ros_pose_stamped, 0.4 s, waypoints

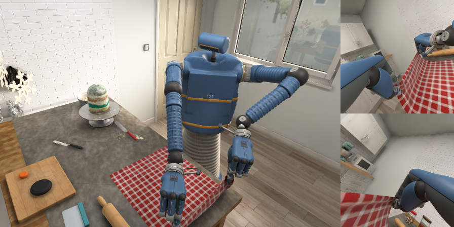R 1139 -220 138, 71 -4 -70, 70 -3 71, 0, tips 26 62 199, 30 86 201, 11 72 101, -19 69 90. L 845 54 134, 34 -17 -92, -94 0 -35, 0, tips 27 -61 199, 32 -85 201, 11 -72 101, -19 -69 90. Camera 1649 -242 960, -86 -3 -50, -6 100 5
right_pose: {position: {x: 1.1391, y: -0.2204, z: 0.1384}, orientation: {x: 0.667, y: 0.637, z: 0.265, w: 0.280}}
right_gripper: {position: 0.0000}
right_thumb: {thumb_x: 0.0263, thumb_y: 0.0618, thumb_z: 0.1994}
right_index: {index_x: 0.0304, index_y: 0.0860, index_z: 0.2010}
right_middle: {middle_x: 0.0111, middle_y: 0.0722, middle_z: 0.1011}
right_ring: {ring_x: -0.0185, ring_y: 0.0693, ring_z: 0.0900}
left_pose: {position: {x: 0.8450, y: 0.0541, z: 0.1341}, orientation: {x: -0.684, y: 0.703, z: -0.184, w: 0.063}}
left_gripper: {position: 0.0000}
left_thumb: {thumb_x: 0.0267, thumb_y: -0.0606, thumb_z: 0.1993}
left_index: {index_x: 0.0319, index_y: -0.0851, index_z: 0.2010}
left_middle: {middle_x: 0.0110, middle_y: -0.0724, middle_z: 0.1011}
left_ring: {ring_x: -0.0185, ring_y: -0.0689, ring_z: 0.0899}

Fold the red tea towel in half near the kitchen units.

right_pose: {position: {x: 1.0895, y: -0.2714, z: 0.1940}, orientation: {x: 0.658, y: 0.658, z: 0.256, w: 0.261}}
right_thumb: {thumb_x: 0.0286, thumb_y: 0.0913, thumb_z: 0.1883}
right_index: {index_x: 0.0349, index_y: 0.0589, index_z: 0.1904}
right_middle: {middle_x: 0.0112, middle_y: 0.0719, middle_z: 0.1014}
left_pose: {position: {x: 0.7996, y: 0.0099, z: 0.1837}, orientation: {x: -0.669, y: 0.715, z: -0.198, w: 0.030}}
left_thumb: {thumb_x: 0.0292, thumb_y: -0.0890, thumb_z: 0.1892}
left_index: {index_x: 0.0351, index_y: -0.0585, index_z: 0.1912}
left_middle: {middle_x: 0.0110, middle_y: -0.0721, middle_z: 0.1014}
left_ring: {ring_x: -0.0185, ring_y: -0.0682, ring_z: 0.0901}
